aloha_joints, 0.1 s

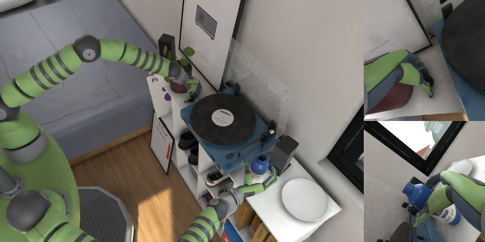R joints -114 -79 -115 89 -39 -22 31, 830 -391 121, 73 68 -10, 68 -73 0, 91, tips 15 -13 145, 23 93 144, 6 94 144. L joints -12 66 -10 65 -47 27 55, 836 125 17, -7 -1 -100, -98 -19 7, 48, tips 15 -9 146, 23 -72 144, 6 -73 144. Torso joints 478. Camera 317 -763 1158, 28 54 -79, 87 -49 -3
[-0.216, 1.159, -0.170, 1.128, -0.828, 0.475, 0.957, 0.41, 0.015, -0.009, 0.146, 0.023, -0.072, 0.144, 0.006, -0.073, 0.144, -1.987, -1.381, -1.999, 1.557, -0.673, -0.388, 0.545, 0.77, 0.015, -0.013, 0.145, 0.023, 0.093, 0.144, 0.006, 0.094, 0.144, 0.478]

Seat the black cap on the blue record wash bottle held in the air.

[-0.215, 1.161, -0.169, 1.126, -0.828, 0.476, 0.956, 0.33, 0.015, -0.014, 0.147, 0.023, -0.067, 0.144, 0.006, -0.068, 0.144, -1.987, -1.382, -1.998, 1.557, -0.673, -0.388, 0.543, 0.74, 0.015, -0.011, 0.144, 0.023, 0.090, 0.144, 0.006, 0.090, 0.144, 0.478]
